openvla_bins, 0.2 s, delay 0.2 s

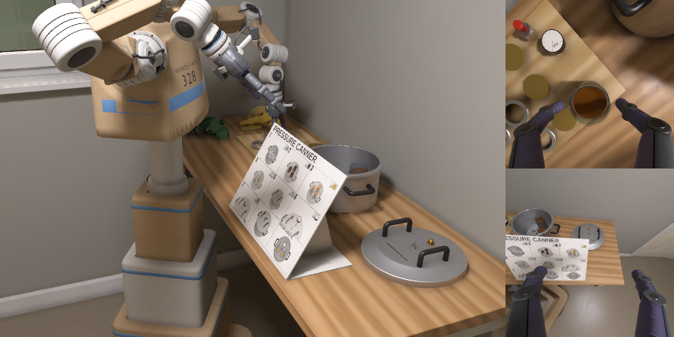R 31 -146 1160, 64 62 45, 34 30 -89, 126, tips 0 -74 146, 0 74 147. L 100 -109 1963, 15 92 35, -33 38 -86, 78, tips 0 48 146, 0 -47 147. Base. Camera 801, 1 -91 -40

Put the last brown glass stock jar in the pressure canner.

128 128 128 128 128 128 255 128 128 128 128 128 128 128 129 128 128 128 128 158 128 128 128 128 128 128 128 128 128
